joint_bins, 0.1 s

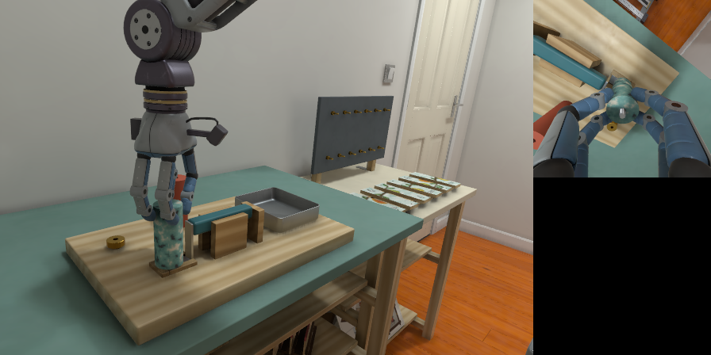R joints 63 41 84 0 55 -98, 564 -568 131, 0 0 -100, 82 57 0, 23, tips 19 -19 147, 18 20 146, -18 20 146, -18 -19 146. Torso joints 431. Base. Camera 809 -100 347, -66 -69 -29, -73 68 6

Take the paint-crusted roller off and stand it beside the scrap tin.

128 126 127 128 131 128 8 128 129 128 128 126 128 128 126 127 128 130 127 128 128 128 128
